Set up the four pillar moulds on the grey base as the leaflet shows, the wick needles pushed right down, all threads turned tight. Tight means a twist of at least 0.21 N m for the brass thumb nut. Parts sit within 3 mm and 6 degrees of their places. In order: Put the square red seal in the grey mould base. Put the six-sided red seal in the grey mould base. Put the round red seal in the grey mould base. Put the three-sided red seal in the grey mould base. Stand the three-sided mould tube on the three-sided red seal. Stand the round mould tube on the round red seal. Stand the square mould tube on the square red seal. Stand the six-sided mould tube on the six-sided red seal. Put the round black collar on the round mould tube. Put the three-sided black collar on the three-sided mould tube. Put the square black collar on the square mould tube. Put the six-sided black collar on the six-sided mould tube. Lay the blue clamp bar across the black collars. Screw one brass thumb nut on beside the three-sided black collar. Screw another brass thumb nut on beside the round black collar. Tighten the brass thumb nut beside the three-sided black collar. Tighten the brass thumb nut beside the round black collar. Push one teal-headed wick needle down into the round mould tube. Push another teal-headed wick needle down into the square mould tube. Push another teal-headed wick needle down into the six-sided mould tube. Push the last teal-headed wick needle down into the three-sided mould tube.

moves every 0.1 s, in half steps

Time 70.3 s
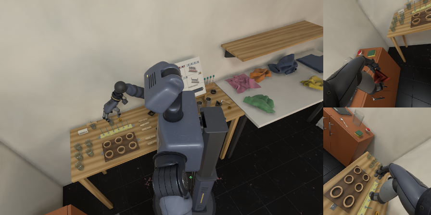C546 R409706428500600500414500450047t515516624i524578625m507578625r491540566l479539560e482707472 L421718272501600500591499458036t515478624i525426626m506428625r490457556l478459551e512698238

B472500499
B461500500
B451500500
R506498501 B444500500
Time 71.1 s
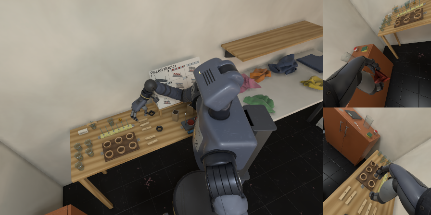C546 R456705428500600500414500450047t515516624i524578625m507578625r491540566l479539560e526707472 L468718272500600500591500458036t515478624i525426626m506428625r490457556l478459551e555698238

B441500500
B448500500
B456500500
B467500500
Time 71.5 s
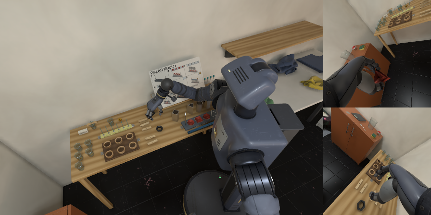C546 R478705428499600500414500450047t515516624i524578625m507578625r491540566l479539560e549707472 L490717272500600500591500458036t515478624i525426626m506428625r490457556l478459551e578698238

B478500500
B490500500
B498500498
B501500493
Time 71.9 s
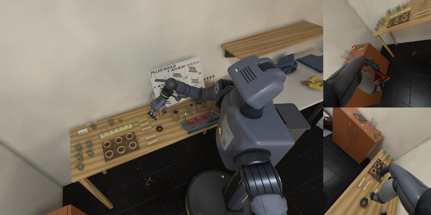C546 R482705428500600500413500450047t515516624i524578625m507578625r491540566l479539560e555707472 L493718272500600500591500457036t515478624i525426626m506428625r490457556l478459551e584698238

B500500486
B500500479
L504498502 B500500473
L500498502500502500500 B500500468
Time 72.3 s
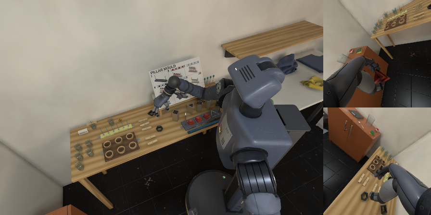C546 R487705435500600500410500456047t515516624i524578625m507578625r491540566l479539560e561707474 L487718279500600500587500451036t515478624i525426626m506428625r490457556l478459551e577698239

R498500502 B500500463
B500500457
R502500502500502500500 B500500452
B500500447
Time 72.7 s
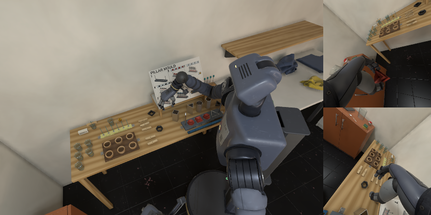C546 R498705448500600500405500469047t515516624i524578625m507578625r491540566l479539560e576707476 L477718294500600500580500439036t515478624i525426626m506428625r490457556l478459551e561698241

B500500442
L500500502 B500500438
B500500434
B500500430
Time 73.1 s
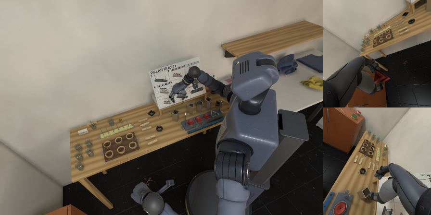C546 R517705464500600500401500488047t515516624i524578625m507578625r491540566l479539560e598707477 L466718317500600500567500425036t515478624i525426626m506428625r490457556l478459551e540698248

B500500426
L501500502 B500500424
B500500421
B500500419
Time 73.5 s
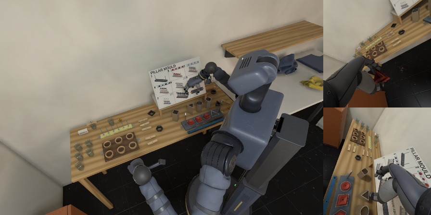C546 R543705478500600500401500512047t515516624i524578625m507578625r491540566l479539560e625707472 L460718347500600500547500412036t515478624i525426626m506428625r490457556l478459551e516698263

B500500417
R503500501 L500498500 B500500416
B500500415
B500500414
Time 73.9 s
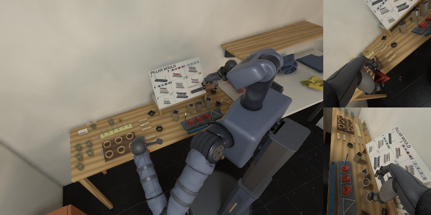C546 R575705486500600500407500536047t515516624i524578625m507578625r491540566l479539560e652707459 L461718380500600500524500403036t515478624i525426626m506428625r490457556l478459551e493698284

B500500414
B500500415
B500500416
B500500417
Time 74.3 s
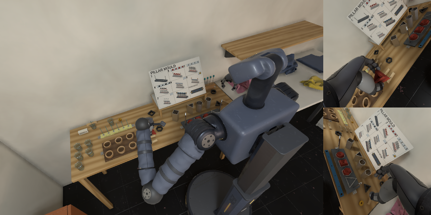C546 R608705485500600500419500559047t515516624i524578625m507578625r491540566l479539560e675707440 L470718412500600500498500400036t515478624i525426626m506428625r490457556l478459551e477698311

B500500419
B500500422
B500500424
B500500427
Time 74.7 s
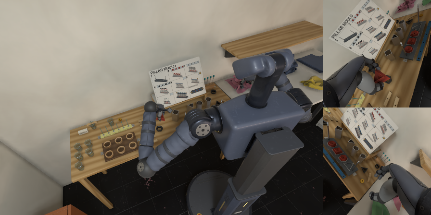C546 R637705478500600500435500576047t515516624i524578625m507578625r491540566l479539560e692707417 L486718439500600499475500403036t515478624i525426626m506428625r490457556l478459551e469698339

R498500499 B500500430
B500500435
B500500439
L498500498 B500500444
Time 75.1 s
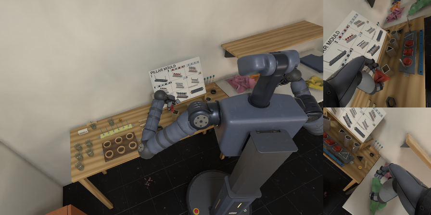C546 R658705466500600500451500587047t515516624i524578625m507578625r491540566l479539560e701707395 L503718457500600500456500410036t515478624i525426626m506428625r490457556l478459551e468698364

B500500448
B500500453
B500500458
B500500464
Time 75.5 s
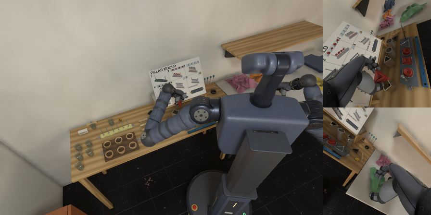C546 R672705456500600500464500593047t515516624i524578625m507578625r491540566l479539560e705707379 L517718468500600500444500417036t515478624i525426626m506428625r490457556l478459551e470698381

B500500470
R498500500 B500500476
B500500482
R498498502 L498500498 B500500487
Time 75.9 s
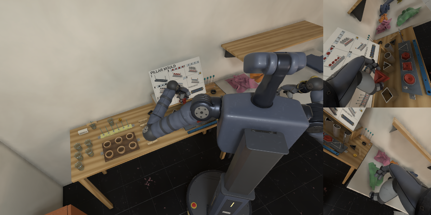C546 R679705450500600500470500595047t515516624i524578625m507578625r491540566l479539560e706707370 L525718473500600500439500421036t515478624i525426626m506428625r490457556l478459551e472698390

hold
hold
hold
L535510503500482500500 B500500500
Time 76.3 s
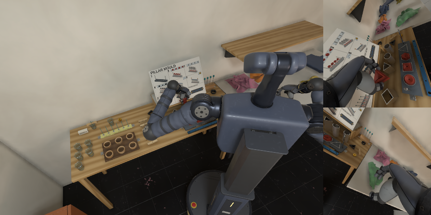C546 R679705450500600500471500596047t515516624i524578625m507578625r491540566l479539560e706707369 L526718473500600499440499420036t515478624i525426626m506428625r490457556l478459551e472698391

L574520508500464500500e525530539
L597526515500452500500e550552560
L603530518500448500500e580568568
L605536516502446500500e605578562
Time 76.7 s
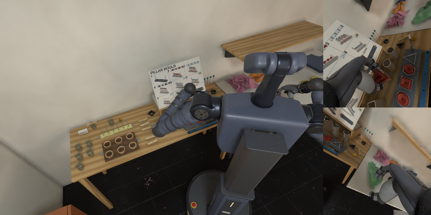C546 R679705450500600500471500596047t515516624i524578625m507578625r491540566l479539560e706707369 L547724476500600499471499404036t515478624i525426626m506428625r490457556l478459551e483708403

L606540510502446500500e624578550
L606548510500446500500
L607556512500446500500
L605566512502448502500
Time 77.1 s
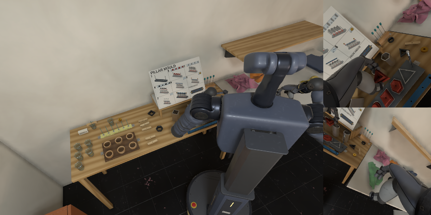C546 R679705450500600500471500596047t515516624i524578625m507578625r491540566l479539560e706707369 L570736478501600499512499401036t515478624i525426626m506428625r490457556l478459551e511723411

L599572513502450502500
L578584510502460500500
L553592505500472500500e556512484
L524586501500486500500
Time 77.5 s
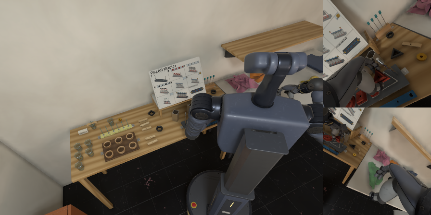C546 R679705450500600500471500596047t515516624i524578625m507578625r491540566l479539560e706707369 L585754480500600499538500407036t515478624i525426626m506428625r490457556l478459551e532728410

L504568501
L498540500
L498516500
hold
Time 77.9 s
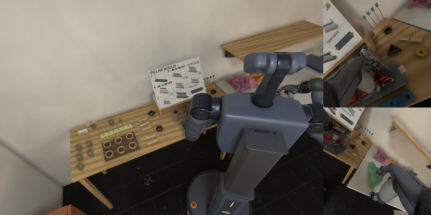C546 R679705450500600500471500596047t515516624i524578625m507578625r491540566l479539560e706707369 L585762480500600500538500408036t515478624i525426626m506428625r490457556l478459551e532729407

L498500500
hold
hold
hold
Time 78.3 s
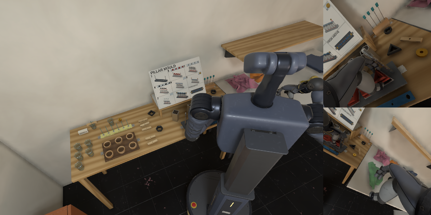C546 R679705450500600500471500596047t515516624i524578625m507578625r491540566l479539560e706707369 L585762480500600500538500408036t515478624i525426626m506428625r490457556l478459551e532729407

L499506496502500502500e490498503
L501514492504500501500e482498502
L499520494e482498504
L498518498e487498508
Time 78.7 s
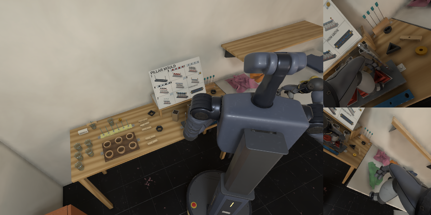C546 R679705449500600500471500596047t515516624i524578625m507578625r491540566l479539560e706707369 L585764480500600503538503408036t515478624i525426625m506428625r490457556l478459551e530729408

L500514500500500500500t502488498e493498505
hold
L498512498t502487497
Lt501487497i498507499
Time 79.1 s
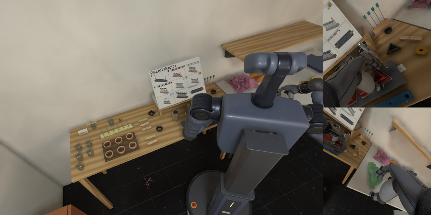C546 R679705449500600500471500596047t515516624i524578625m507578625r491540566l479539560e706707369 L585764480500600504538504408036t515478624i525427625m506428625r490457556l478459551e529728409

hold
Lm500505499
Lt501489498i499506499m500504499
Lt500496500i500502500m500501500
L498512498496502501500t500501500i500499500m500499500
Lt500502500i500498500m500497500
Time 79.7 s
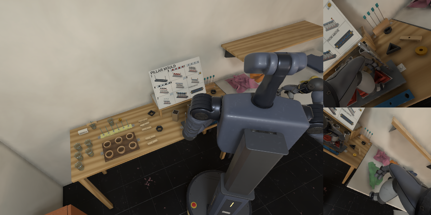C546 R679705449500600500471500596047t515516624i524578625m507578625r491540566l479539560e706707369 L585764480500600504537504407038t515480625i525426625m505428624r490457556l478459551e528728409

L500510500496500501500t500503500i500496500m500496500
L500506500t500503500i500495501m501495501
L498502500i500495501
L498492502496500501500i500495501m501496501
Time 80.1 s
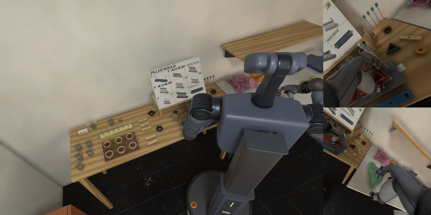C546 R679705449500600500471500596047t515516624i524578625m507578625r491540566l479539560e706707369 L585764479499600503538503407045t515483624i525423625m506424625r490457556l478459551e529728409

L500484502494500499500i500496500
L500486502t500501500i500499500m500499500r500501502l500501501
L500494500i499501500r500502504l500501504
Li499502500r500503505l501502506
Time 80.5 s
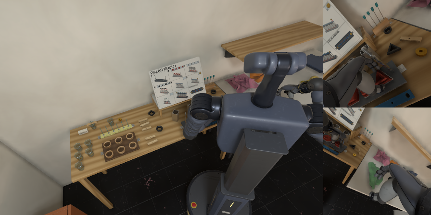C546 R679705450500600500471500596047t515516624i524578625m507578625r491540566l479539560e706707369 L585762480500600500538500407047t515484624i524421625m506422625r490459559l478460553e529728410

Lr500501506
Lt500496500i500504500m500504500r500501507l501501505
Lt500495500i500505500m500505500r500500505
Lt500495500i500505500
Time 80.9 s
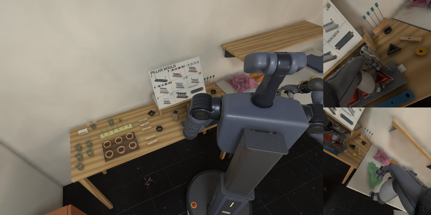C546 R679705450500600500471500596047t515516624i524578625m507578625r491540566l479539560e706707369 L585762480500600500538500407039t515480624i524426625m506426625r490460566l479461559e529728410

Lt500496500i500505500m500505500l500500501
Lt500496500i500505500
Lt500493498i499504499m500503499r500500499
L500502500t501483496i499508498m500508497r500500497l500500498
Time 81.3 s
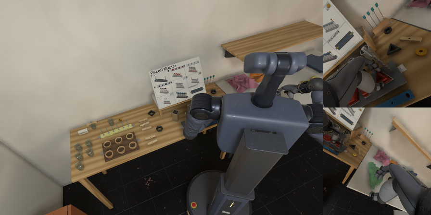C546 R679705450500600500471500596047t515516624i524578625m507578625r491540566l479539560e706707369 L585762480500600500538500407032t515476624i524430625m506429625r490460566l479461560e529728410

L500510500t501489498i499505499m500506499l501500497
L500518500i499506499m500506498r500500497
L500524500t501490498i499506499r500500497l501499497
L500532498t501489498m501506498r500500497
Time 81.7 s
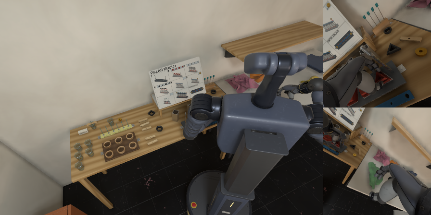C546 R679705449500600501471500596047t515516624i524578625m507578625r491540566l479539560e706707369 L585763480501600502538501407029t515474624i524431625m505430625r490460562l479460556e529728410

L500534500t501488498r500500497l500500498
L498530500t502487497i499507498m501507498r500500497l500500498
L498518500t502486497m501508498l500500498
L498506500r500499497l500499498
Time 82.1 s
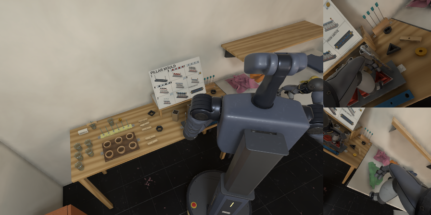C546 R679705449500600500471500596047t515516624i524578625m507578625r491540566l479539560e706707369 L585763480500600501538500407029t515474623i525431625m505429625r490460559l479460553e530728410

L500502500l500499498
L500500500
Lt501487497i498506499m501507498r499499499l500499499
L500500500t501491498i498505499m501506498l500499499
Lt500494499i498504499m501505498r500499499
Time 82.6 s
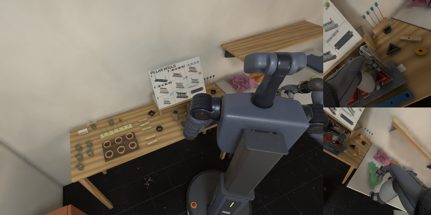C546 R679705450500600500471500596047t515516624i524578625m507578625r491540566l479539560e706707369 L585762480500600500538500407029t515474624i525430625m505429625r490458556l478458551e530728410

Lt500495499i498503499r500498499
Lt500496500i499502500m501503499r500499500
Lt500498500i500501500m500501500
Lt500501500i500499500m500499500r500501501
Lt500502500i500498500m500498500r500501500
Lt500503500i500496500m500496500
Lt500504500i500495500m500495500
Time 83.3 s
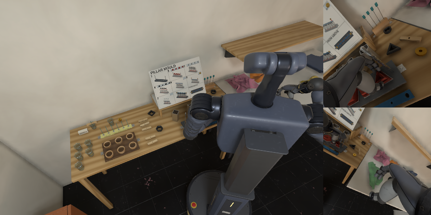C546 R679705450500600500471500596047t515516624i524578625m507578625r491540566l479539560e706707369 L585762480500600500538500407035t515477624i525428625m505426625r490458556l478458551e530728410

L500496500t500511500i500491500m500492500r500500503l501502503
L500470500i499493500r500501504l501502505
L500442500m501496500r500501507l500501504e503494520
L496418501500502500500l500501502e502492528
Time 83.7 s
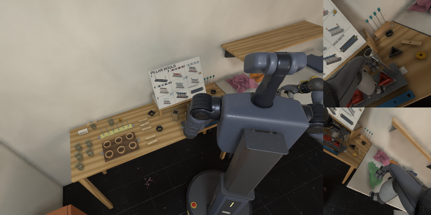C546 R679705450500600500471500596047t515516624i524578625m507578625r491540566l479539560e706707369 L585754480500600500538500407052t515487624i524420625m506420625r490459562l478460555e530728411

L486410502500508500500i500499500r500501504l500500503e496490531
L463428509498524500500r500500502e459486526
L437454514498542500500r500500502l500500503
L426478518500550500500
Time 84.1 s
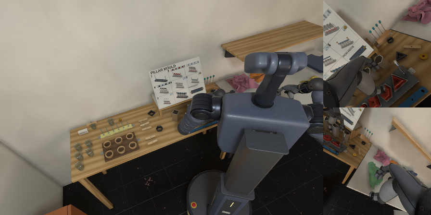C546 R679705450500600500471500596047t515516624i524578625m507578625r491540566l479539560e706707369 L576740482500600500516500401053t515487624i524419625m506419625r490460565l478461558e521725416

L424494516500550500500r500500501
L424502516500550500500l501500501
L425502516500552500500
L425502516500552500500
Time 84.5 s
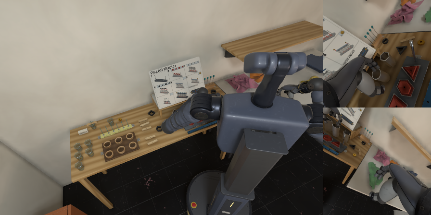C546 R679705450500600500471500596047t515516624i524578625m507578625r491540566l479539560e706707369 L559740486499600500477500403053t515487624i524419625m506419625r490460566l479461559e496716414

L425502516500550500500
L427502516500548498500
L431502515500546498500
L449506513500534498500
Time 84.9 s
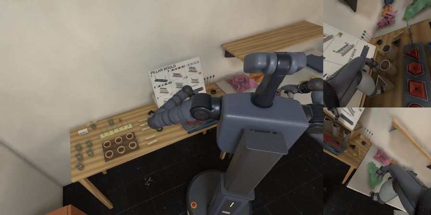C546 R679705450500600500471500596047t515516624i524578625m507578625r491540566l479539560e706707369 L544741489499600500445500416053t515487624i524419625m506419625r490460566l479461559e477699412

L467512509500522500500
L484512504500512500500
L496506501
L498502498500502500500
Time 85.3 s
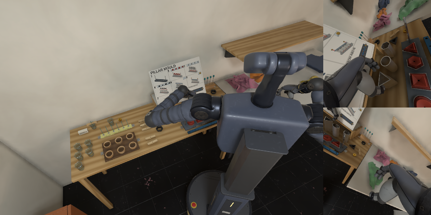C546 R679705450500600500471500596047t515516624i524578625m507578625r491540566l479539560e706707369 L541743490500600500439500421053t515487624i524419625m506419625r490460566l479461559e473695411

hold
L500500500
hold
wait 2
L500522500
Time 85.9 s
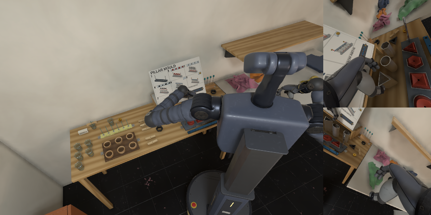C546 R679705450500600500471500596047t515516624i524578625m507578625r491540566l479539560e706707369 L541743490500600500439500421053t515487624i524419625m506419625r490460566l479461559e473694411

L502542500
L502546498
L500536498
L500522500
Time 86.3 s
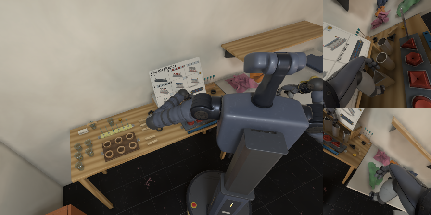C546 R679705450500600500471500596047t515516624i524578625m507578625r491540566l479539560e706707369 L541751490500600500439500421053t515487624i524419625m506419625r490460566l479461559e475698410

L500508500500498500500
hold
hold
hold
L500500500500502500500t500491501i500509501m500509500
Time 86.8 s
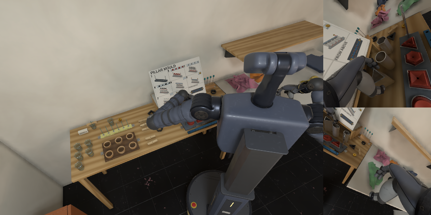C546 R679705450500600500471500596047t515516624i524578625m507578625r491540566l479539560e706707369 L541752490500600500439500421053t515487624i524419625m506419625r490460566l479461559e476698410

L500502500t500488501i500512501m500512500
Lt500492500i500508500m500508500
Lt501491499i499504499m500504499r500500499l500500499
Lt502481495i499508497m500508497r500500497l500500498
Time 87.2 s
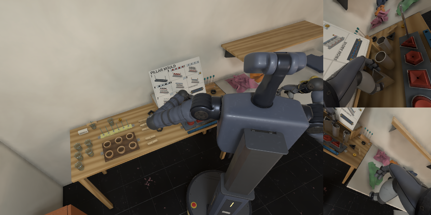C546 R679705450500600500471500596047t515516624i524578625m507578625r491540566l479539560e706707369 L541753490500600500439500421035t515479625i524428626m506429626r490460566l479461559e475698410

Lt503471491i498514496m499513495l500500497
Lt502473491m499513495r500500497
Li498515496m500514495r500500497l501499498
Lt501477493m501513496r500500497l501499498
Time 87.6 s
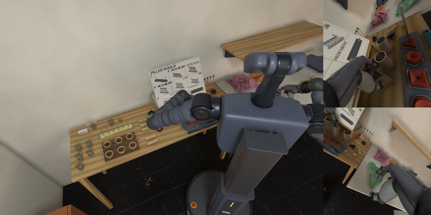C546 R679705450500600500471500596047t515516624i524578625m507578625r491540566l479539560e706707369 L541753490500600500439500421029t516474624i525429625m505430625r490460562l479460556e475698410

L502492500500498500500t501479494i498514497m501512496r500500497l501499498
L502464500t501481494i497512497m500511496r500500497l500500498
L502430500500498500500t501483495i497509498m500509497l500500498
L510410497500494500500t500486497m501507498r500499497l500500498
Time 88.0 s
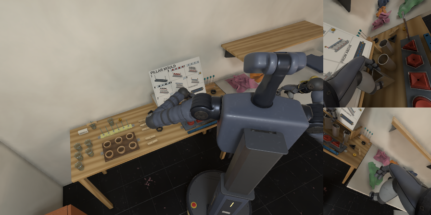C546 R679705450500600500471500596047t515516624i524578625m507578625r491540566l479539560e706707369 L541745490500600500440500420029t515475624i525430625m505431625r490460559l479460553e474696411

L521406493500486500500t500487497i498508498l500499498
L535420493500476500500t500488497
L543442492498472500500m501506498r499499499
L529468494498482500500i498507499l500499499
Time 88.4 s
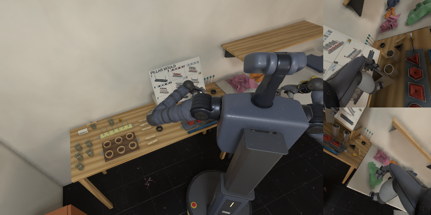C546 R679705450500600500471500596047t515516624i524578625m507578625r491540566l479539560e706707369 L548728488500600500453500412030t515476624i524430625m506431625r490459557l479459552e477697416

L510488499500494500500t501487497i498508499r499498499
Lt501485497m500507498
hold
Lt501486497i498508498e496494501
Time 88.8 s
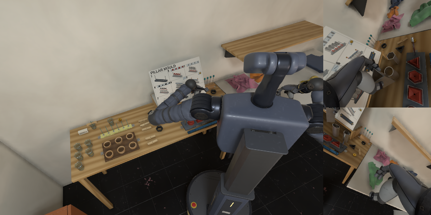C546 R679705450500600500471500596047t515516624i524578625m507578625r491540566l479539560e706707369 L549727488500600500455500411030t515475624i524430626m505431625r490457556l478458551e478698417

L502500500t501488497m501506498e481468511
Lt500489497i498506498e468444520
Lt500490498e467434523
Lm501505499e473436522
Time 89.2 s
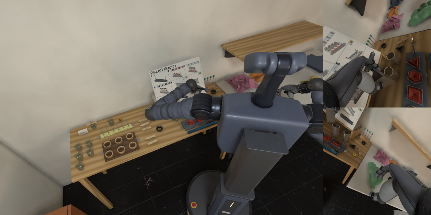C546 R679705450500600500471500596047t515516624i524578625m507578625r491540566l479539560e706707369 L550727488499600500455500411031t515476624i524429625m506431625r490457556l478458551e473688421

Lt501487497i498508498m501506498e479440521
Lt501486497m501507498e482446519
Lt501485496i498509498e486452516
Le490456515
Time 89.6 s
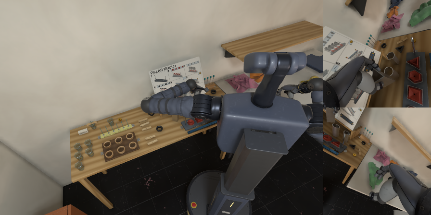C546 R679705450500600500471500596047t515516624i524578625m507578625r491540566l479539560e706707369 L549727488500600500455500411031t515476624i524430625m506431625r490457556l478458551e469676425

Le492458515
Le494462513
Le498466512
Le495464511
